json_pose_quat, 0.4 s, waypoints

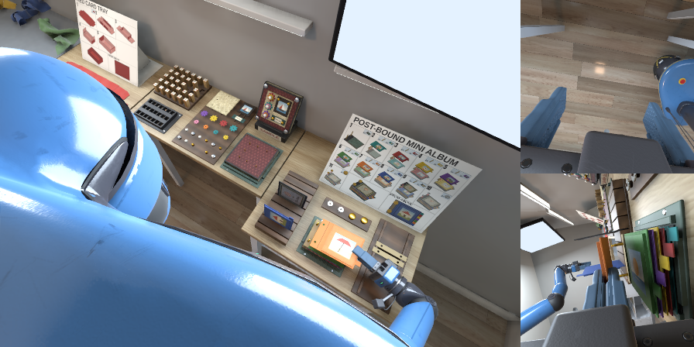R 394 -143 92, 25 96 -10, 0 -10 -99, 5. L 258 698 200, 0 0 -100, 0 -100 0, 94. Base. Camera 85 34 938, 40 25 -88, 54 -84 0
{"right": {"position": [0.394, -0.143, 0.092], "rotation": [0.664, -0.736, 0.084, -0.096], "gripper": 0.005}, "left": {"position": [0.258, 0.698, 0.200], "rotation": [0.000, -1.000, 0.000, 0.000], "gripper": 0.094}, "base": [0.000, 0.000, 0.000]}

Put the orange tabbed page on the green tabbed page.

{"right": {"position": [0.392, -0.125, 0.085], "rotation": [0.667, -0.734, 0.086, -0.094], "gripper": 0.000}}
